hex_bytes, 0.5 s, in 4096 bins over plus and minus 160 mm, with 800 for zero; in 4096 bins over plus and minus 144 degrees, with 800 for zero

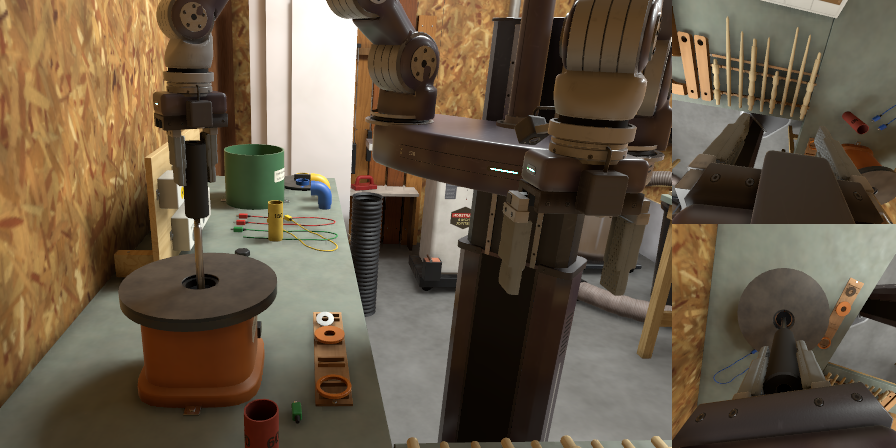R -209 192 768, 0 100 0, 83 0 56, 35. L 229 207 460, 0 100 -1, -100 0 -5, 94. Base. Camera 541, 1 32 95, 100 -3 0

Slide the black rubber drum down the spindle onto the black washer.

80A7FB886800800800A9A800800800800800800000800800800
